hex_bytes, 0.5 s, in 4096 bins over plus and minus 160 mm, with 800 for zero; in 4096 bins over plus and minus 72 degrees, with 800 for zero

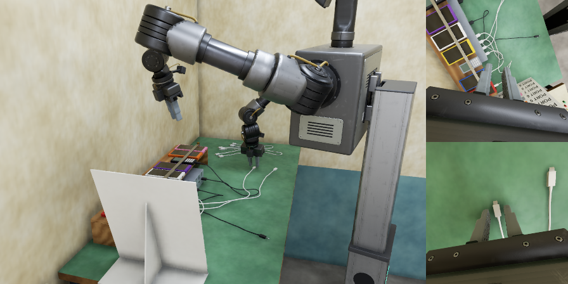R 210 705 1687, 14 95 27, 89 0 -46, 26. L -126 310 1167, 26 95 18, 57 0 -82, 20. Base. Camera 732, 0 33 94, 100 0 0

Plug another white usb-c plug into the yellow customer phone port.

7E080B861800800800FFF800800800800800800D20800800800
